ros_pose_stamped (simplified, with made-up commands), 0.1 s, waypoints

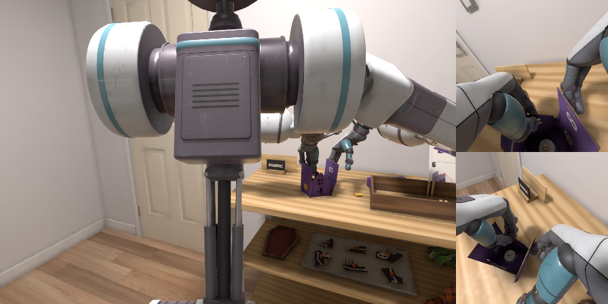R 603 -413 110, -51 26 -82, 84 32 -43, 90, tips 21 2 153, 30 113 155, 5 113 155. L 633 -305 91, 8 -19 -98, -96 -27 -3, 0, tips 23 -52 150, 29 -68 153, 6 -70 154. Base. Camera -515 -57 473, 96 10 -24, 9 -99 -4
right_pose: {position: {x: 0.6032, y: -0.4133, z: 0.1101}, orientation: {x: -0.579, y: -0.757, z: 0.056, w: 0.296}}
right_gripper: {position: 0.0904}
right_thumb: {thumb_x: 0.0209, thumb_y: 0.0025, thumb_z: 0.1531}
right_index: {index_x: 0.0298, index_y: 0.1134, index_z: 0.1549}
right_middle: {middle_x: 0.0054, middle_y: 0.1131, middle_z: 0.1546}
left_pose: {position: {x: 0.6334, y: -0.3049, z: 0.0913}, orientation: {x: 0.793, y: -0.601, z: 0.089, w: 0.050}}
left_gripper: {position: 0.0000}
left_thumb: {thumb_x: 0.0229, thumb_y: -0.0524, thumb_z: 0.1501}
left_index: {index_x: 0.0290, index_y: -0.0685, index_z: 0.1534}
left_middle: {middle_x: 0.0061, middle_y: -0.0703, middle_z: 0.1539}
base: {forward: 0.0000, left: 0.0000, turn_left: 0.000}

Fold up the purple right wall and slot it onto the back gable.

right_pose: {position: {x: 0.6009, y: -0.4121, z: 0.1082}, orientation: {x: -0.585, y: -0.751, z: 0.042, w: 0.304}}
right_gripper: {position: 0.0901}
right_thumb: {thumb_x: 0.0210, thumb_y: 0.0031, thumb_z: 0.1531}
right_index: {index_x: 0.0298, index_y: 0.1124, index_z: 0.1539}
right_middle: {middle_x: 0.0054, middle_y: 0.1125, middle_z: 0.1546}
left_pose: {position: {x: 0.6330, y: -0.3050, z: 0.0855}, orientation: {x: 0.793, y: -0.601, z: 0.084, w: 0.052}}
left_thumb: {thumb_x: 0.0247, thumb_y: -0.0693, thumb_z: 0.1434}
left_index: {index_x: 0.0289, index_y: -0.0543, index_z: 0.1478}
left_middle: {middle_x: 0.0063, middle_y: -0.0667, middle_z: 0.1525}
base: {forward: -0.0004, left: 0.0008, turn_left: -0.001}
